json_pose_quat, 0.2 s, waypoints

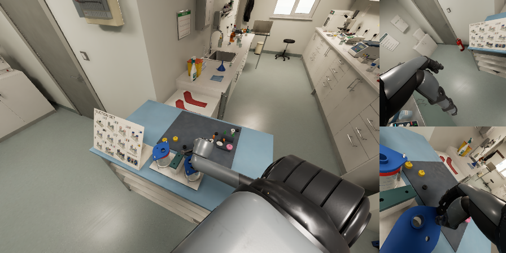R 439 -361 166, -1 -1 -100, 79 -62 0, 31, tips 16 23 124, 26 71 125, 6 69 124, -13 42 58. L 370 481 601, 0 0 -100, -100 0 0, 96, tips 17 13 122, 29 -106 123, 6 -107 125, -18 -107 121. Base. Head -38 45. Camera 113 -50 826, 56 -44 -71, -62 -79 0
{"right": {"position": [0.439, -0.361, 0.166], "rotation": [0.003, 0.899, 0.438, -0.008], "gripper": 0.031, "thumb": [0.016, 0.023, 0.124], "index": [0.026, 0.071, 0.125], "middle": [0.006, 0.069, 0.124], "ring": [-0.013, 0.042, 0.058]}, "left": {"position": [0.370, 0.481, 0.601], "rotation": [0.000, 0.707, -0.707, 0.000], "gripper": 0.096, "thumb": [0.017, 0.013, 0.122], "index": [0.029, -0.106, 0.123], "middle": [0.006, -0.107, 0.125], "ring": [-0.018, -0.107, 0.121]}, "base": [0.000, 0.000, 0.000], "head": [-0.665, 0.785]}

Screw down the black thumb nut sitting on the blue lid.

{"right": {"position": [0.440, -0.361, 0.167], "rotation": [0.000, 0.656, 0.755, -0.004], "gripper": 0.032, "thumb": [0.017, 0.022, 0.124], "middle": [0.006, 0.071, 0.124], "ring": [-0.013, 0.041, 0.066]}, "left": {"position": [0.371, 0.481, 0.601]}, "head": [-0.663, 0.785]}
